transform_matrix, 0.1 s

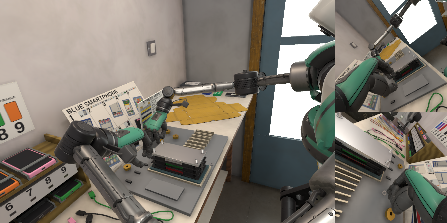R 618 -43 46, 1 3 -100, 16 99 3, 0, tips 21 44 81, 18 47 124, 7 44 74, -10 40 66, -22 39 60. L 505 201 166, 0 -35 -94, 1 94 -35, 17, tips 15 -31 125, 23 -63 125, 6 -63 125, -10 -41 66, -21 -39 59. Base. Camera 198 558 494, 47 -79 -38, -87 -48 -9
right matrix: -0.986 0.165 0.009 0.618 0.165 0.986 0.030 -0.043 -0.004 0.031 -1.000 0.046; gripper: 0.000; thumb: 0.021 0.044 0.081; index: 0.018 0.047 0.124; middle: 0.007 0.044 0.074; ring: -0.010 0.040 0.066; little: -0.022 0.039 0.060
left matrix: -1.000 0.012 0.004 0.505 0.010 0.937 -0.348 0.201 -0.008 -0.348 -0.938 0.166; gripper: 0.017; thumb: 0.015 -0.031 0.125; index: 0.023 -0.063 0.125; middle: 0.006 -0.063 0.125; ring: -0.010 -0.041 0.066; little: -0.021 -0.039 0.059
base: 0.000 0.000 0.000

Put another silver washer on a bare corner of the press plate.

right matrix: -0.986 0.165 0.010 0.617 0.165 0.986 0.030 -0.042 -0.005 0.031 -1.000 0.045; thumb: 0.019 0.037 0.105; index: 0.015 0.071 0.128; middle: 0.007 0.043 0.074
left middle: 0.006 -0.062 0.125; ring: -0.010 -0.040 0.065; little: -0.022 -0.040 0.059
base: 0.000 0.000 0.001
